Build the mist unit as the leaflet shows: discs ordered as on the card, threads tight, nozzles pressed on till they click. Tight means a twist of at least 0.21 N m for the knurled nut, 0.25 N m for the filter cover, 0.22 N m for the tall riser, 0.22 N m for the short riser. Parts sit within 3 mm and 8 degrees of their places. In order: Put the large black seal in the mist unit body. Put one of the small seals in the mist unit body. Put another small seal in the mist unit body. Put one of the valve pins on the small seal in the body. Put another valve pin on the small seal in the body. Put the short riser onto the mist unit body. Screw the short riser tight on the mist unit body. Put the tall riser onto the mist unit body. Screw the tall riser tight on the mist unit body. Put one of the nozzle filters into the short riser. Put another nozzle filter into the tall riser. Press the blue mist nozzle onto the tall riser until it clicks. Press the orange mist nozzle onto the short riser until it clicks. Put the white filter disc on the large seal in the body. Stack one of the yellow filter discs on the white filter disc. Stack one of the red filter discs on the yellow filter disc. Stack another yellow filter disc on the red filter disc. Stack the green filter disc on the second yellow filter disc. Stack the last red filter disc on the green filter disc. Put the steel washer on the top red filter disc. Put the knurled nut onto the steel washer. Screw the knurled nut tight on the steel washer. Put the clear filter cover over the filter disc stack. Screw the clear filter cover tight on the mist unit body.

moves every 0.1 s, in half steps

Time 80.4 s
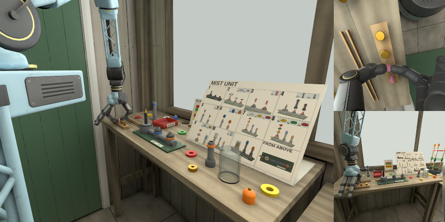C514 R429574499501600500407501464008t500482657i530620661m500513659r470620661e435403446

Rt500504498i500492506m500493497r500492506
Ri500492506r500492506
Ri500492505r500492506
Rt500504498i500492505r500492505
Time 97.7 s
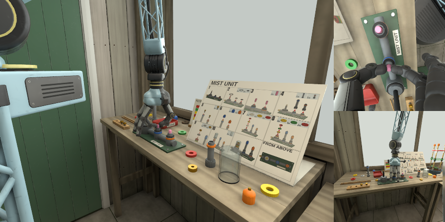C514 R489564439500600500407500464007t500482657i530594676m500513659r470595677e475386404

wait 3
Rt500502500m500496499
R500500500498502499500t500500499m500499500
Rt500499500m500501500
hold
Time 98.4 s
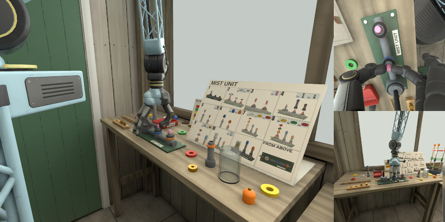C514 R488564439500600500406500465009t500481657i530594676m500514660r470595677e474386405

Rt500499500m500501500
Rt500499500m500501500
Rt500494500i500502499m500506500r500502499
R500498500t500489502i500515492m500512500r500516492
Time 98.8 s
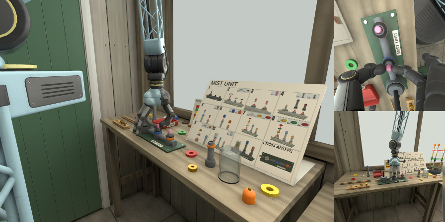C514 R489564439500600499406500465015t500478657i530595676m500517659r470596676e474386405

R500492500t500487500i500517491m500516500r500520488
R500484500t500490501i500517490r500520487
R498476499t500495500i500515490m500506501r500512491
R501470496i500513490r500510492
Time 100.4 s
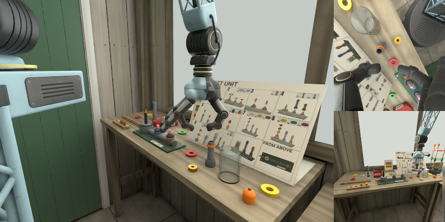C514 R528551389499600500400499501040t500467658i530625657m500531660r470625657e487379359

R542498451
R531502463
R516512479
R504516493
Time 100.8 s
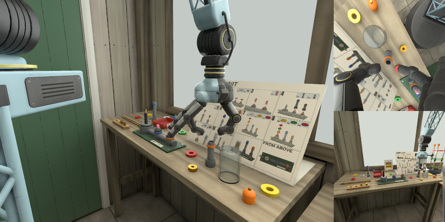C514 R534552382499600500400499502040t500467658i530625657m500531660r470625657e490381353

R500510500
R499502502
hold
hold
hold
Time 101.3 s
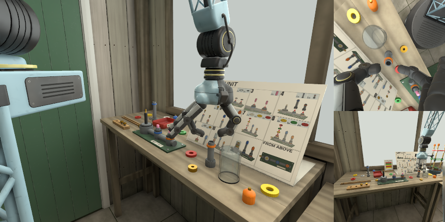C514 R534553382499600500400499503040t500467658i530625657m500531660r470625657e490381354

R500518500501502498500
R502536501
R502542501
R500536500
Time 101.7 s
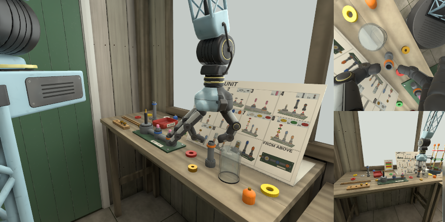C514 R535559382500600500400500503040t500467658i530625657m500531660r470625657e494385357

R498528499
R500520500
hold
hold
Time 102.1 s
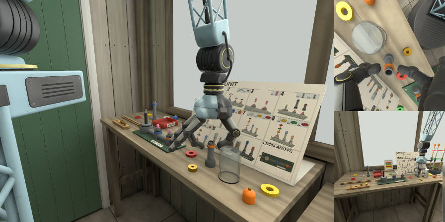C514 R534564382500600500400500503040t500467658i530625657m500531660r470625657e497388358

hold
hold
Rt500502500m500498500
Rt500506500m500495500
Rm500495500
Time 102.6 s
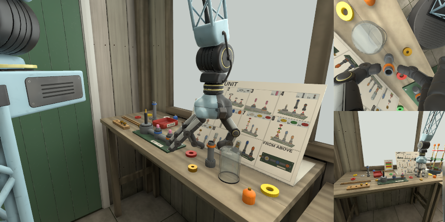C514 R534564382500600500400500503036t500469658i530625657m500529660r470625657e497388358

Rm500495500
Rt500503500m500495500
Rm500495500
Rt500503500m500495500
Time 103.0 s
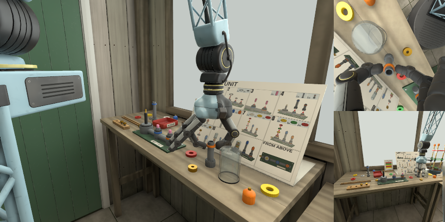C514 R534564382500600500400500503027t500473658i530625657m500523660r470625657e497388358

Rt500500499m500497498r500499501
Rt500505497i500495504m500490495r500494505
Rt500509495i500493506m500484491r500493506
Rt500511494i500493506m500483491r500493506
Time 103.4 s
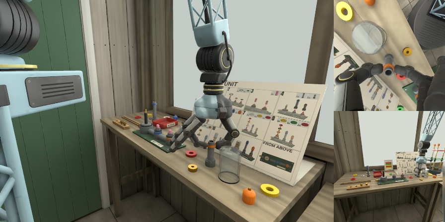C514 R534564382500600500400500503023t500474657i530621660m500520659r470621660e497388358

Rt500512495i500492506m500482492r500492506
Ri500492506r500492506
R500500500i500492506r500492506
Ri500492505m500482491r500492505
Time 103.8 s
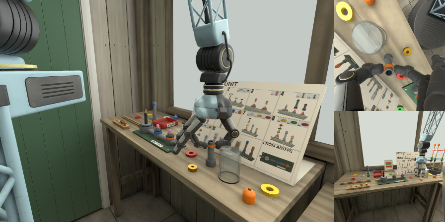C514 R534564382500600500400500503022t500475657i530612667m500520660r470612667e497388358

R500498500i500492505r500492505
R500486500500498500500i500492505r500493504
R498470501500494500500i500492504r500492504
R488452513500482500500
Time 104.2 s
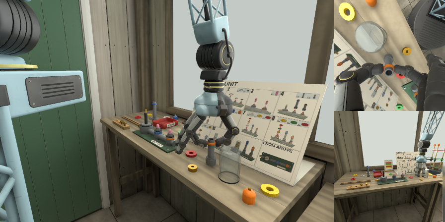C514 R534561382500600500400500501022t500475657i530602673m500520660r470603673e495386357

R476440529502466501500i500496502r500494503
R455446554502448501500i500496502r500495502
R439460573500436500500
R430468585500430500500
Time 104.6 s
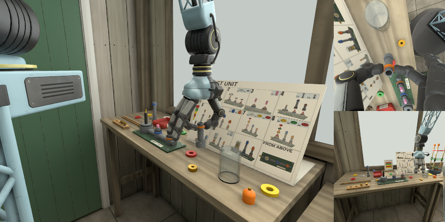C514 R525550392500600500406500466022t500475657i530597676m500520660r470596676e486378356

R430468585500428500500e481486501
R434470578502432501500e496496484
R442474572501442502500e506502479
R448478563501454502500e509506482
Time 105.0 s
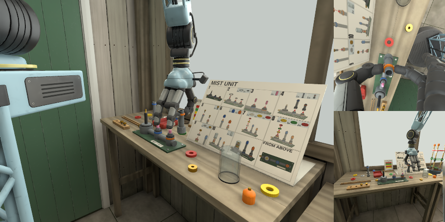C514 R511543410501600500434500425022t500475657i530596676m500520660r470595676e484376356

R455480554502464501500e510508484
R464486544502478501500e514510487
R473492532501490502500
R485502519
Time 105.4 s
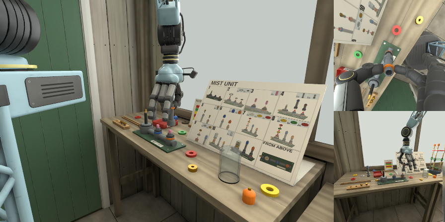C514 R503540419500600500450500414022t500475657i530596676m500520660r470595676e485377354

R494508509
R498508501500500500500
R500504500
hold
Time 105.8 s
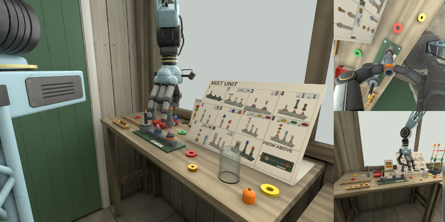C514 R502542421500600500450500413022t500475657i530596676m500520660r470595676e486378356

hold
hold
R500502500
R501506498498500501500
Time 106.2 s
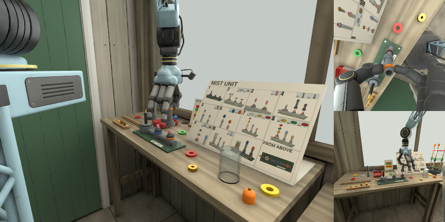C514 R502542421500600500450500413022t500475657i530596676m500520660r470595676e486378356

R501510498
R501512498497500503500
R501510498
R502510499498500501500
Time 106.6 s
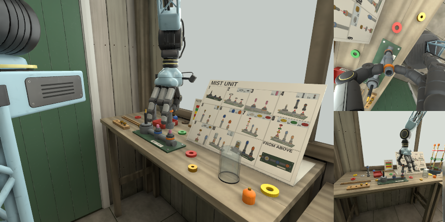C514 R502544420498600498450498413022t500475657i530596676m500520660r470595676e489381357

R500510500
R500510500
R500510500
R500510500
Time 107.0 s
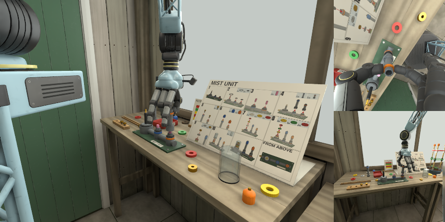C514 R502546420498600498450497413022t500475657i530596676m500520660r470595676e491382358

R498512499
R498512499
R500510500
R500510500
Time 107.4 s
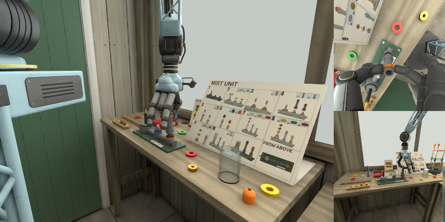C514 R502549420498600498450497413022t500475657i530596676m500520660r470595676e492383360

R500510500
R500510500
R500508500
R500500500
